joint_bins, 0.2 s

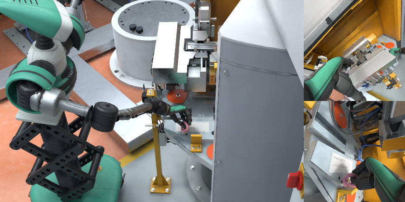R joints 83 10 -113 72 -161 38 -138, 610 56 63, 51 -25 -82, 52 85 6, 0, tips 15 44 123, 21 52 125, 4 48 124, -12 53 121, -27 49 109. L joints 21 100 36 110 103 -98 26, 375 377 573, 0 0 -100, -100 0 0, 96, tips 15 12 123, 21 -106 124, 4 -106 125, -13 -107 122, -28 -104 102. Torso joints 234. Camera 722 -1287 1402, -14 74 -66, 99 13 -7

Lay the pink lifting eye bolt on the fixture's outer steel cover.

139 137 133 148 145 139 128 0 128 130 126 128 127 127 128 128 128 128 128 128 128 128 128 128 128 128 128 128 128 128 255 128 128 128 128 128 128 128 128 128 128 128 128 128 128 128 128
